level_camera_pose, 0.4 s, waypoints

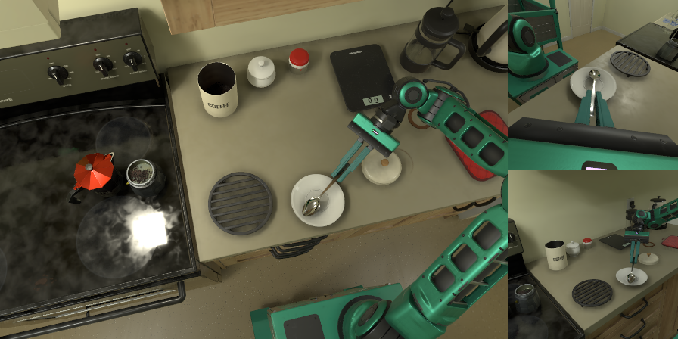R 232 970 310, -55 59 -59, -73 0 68, 10. Camera 1023, 0 95 32, 100 0 0
R558742328445559441427500568010

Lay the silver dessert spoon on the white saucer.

R559748329445560441427500568000
